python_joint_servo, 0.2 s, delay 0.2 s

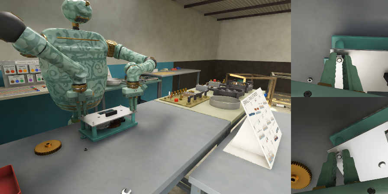R joints 109 27 -131 132 -125 67 -75, 304 -132 100, 1 -1 -100, 29 96 0, 12. L joints 75 30 -86 104 104 -106 95, 428 105 100, 0 0 -100, -22 -98 0, 12. Torso joints 368. Base. Camera 1049 -484 399, -64 72 -26, 74 67 1
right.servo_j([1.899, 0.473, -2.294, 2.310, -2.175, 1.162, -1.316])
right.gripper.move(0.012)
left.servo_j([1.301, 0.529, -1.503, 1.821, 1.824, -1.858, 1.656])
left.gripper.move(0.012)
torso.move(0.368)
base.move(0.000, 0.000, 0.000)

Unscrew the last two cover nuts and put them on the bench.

right.servo_j([1.918, 0.463, -2.308, 2.314, -2.164, 1.135, -2.120])
right.gripper.move(0.000)
left.servo_j([1.364, 0.529, -1.574, 1.822, 1.834, -1.793, 2.485])
left.gripper.move(0.000)
